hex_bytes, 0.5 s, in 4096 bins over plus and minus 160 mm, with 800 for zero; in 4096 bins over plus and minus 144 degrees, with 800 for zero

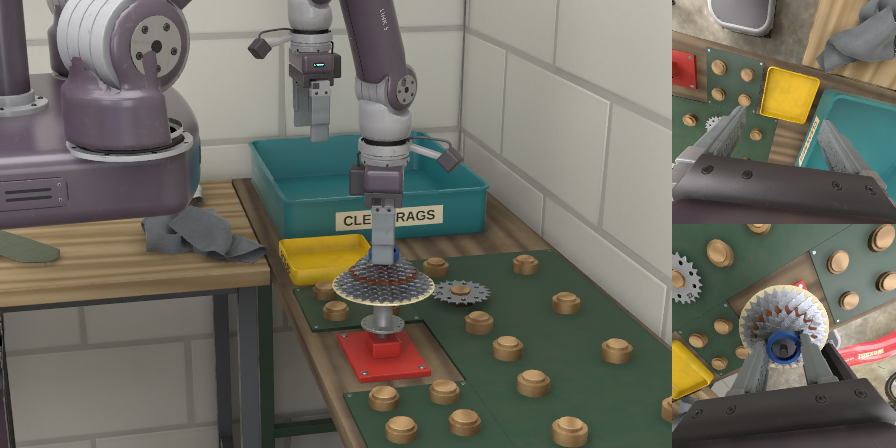R 65 513 1369, 0 100 0, -8 0 -100, 42. L -39 422 1681, 0 100 0, -28 0 96, 94. Base. Camera 670, 0 33 94, 100 0 0

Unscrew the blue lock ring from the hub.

8017FF8007FD7FC7E86F98048017FF800800800000800800800
